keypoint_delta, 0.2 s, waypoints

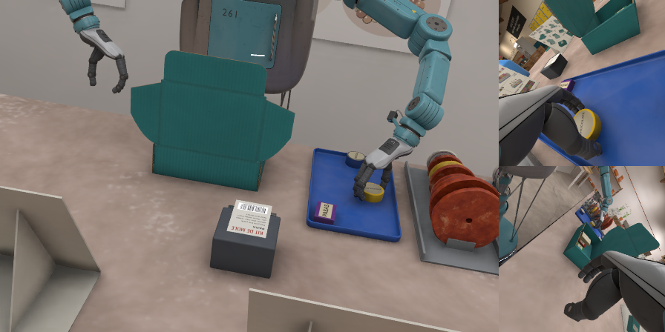R -297 605 1400, -7 98 -19, 94 0 -34, 54, tips 15 12 124, 21 81 125, 4 81 125. L 383 723 1211, 0 100 0, 80 0 60, 70, tips 15 -4 124, 21 -89 125, 4 -89 125. Base. Camera 747, 6 50 87, 99 -12 0

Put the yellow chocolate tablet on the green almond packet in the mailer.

R501500500t500500500i500499500m500500500 L499500500499500496506500502t500499500i500501500m500501500 B500500500
